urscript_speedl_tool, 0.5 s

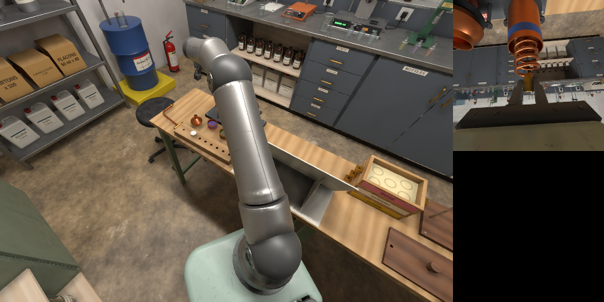R -16 460 851, 47 61 63, -80 0 60, 20. Base. Head -21 53. Camera 764, 0 80 60, 100 0 0

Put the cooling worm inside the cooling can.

speedl(in_tool([0.057, 0.000, 0.043, 0.00, 0.00, 0.00]), a=5)
rq_move(232)
set_base([0.000, 0.000, 0.000])
set_head([0.00, 0.00])
